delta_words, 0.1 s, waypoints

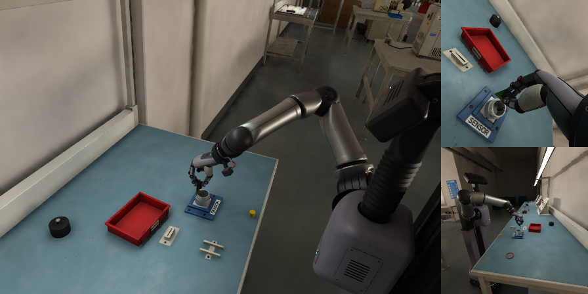R -2 606 724, 0 100 0, -95 0 30, 9, tips 13 28 104, 20 50 105, 5 50 105, -9 36 47. Base. Camera 1515, 5 54 84, 99 -10 0

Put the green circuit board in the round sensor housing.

R right 7 down 3 away 13 tipaway 0 close 9t501507498i499495498m501497498r500500500
